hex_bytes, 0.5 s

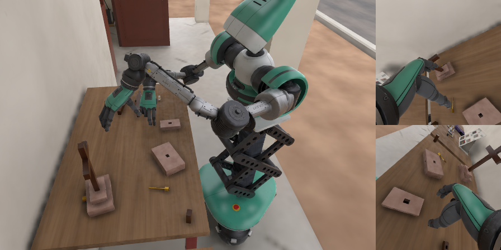R -167 785 967, 1 100 0, -1 0 -100, 74, tips 14 2 125, 23 91 126, 7 91 126, -10 40 66, -21 39 59. L -226 560 683, 11 99 1, 91 -10 40, 96, tips 15 12 123, 21 -106 124, 4 -106 125, -13 -107 122, -28 -104 102. Base. Camera 855, 0 65 76, 100 0 0

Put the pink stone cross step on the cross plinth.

B7176A7F57F48056343A8800800800800800800800800800800800800800800800800800800800800800000800800800800800800800800800800800800800800800800800800
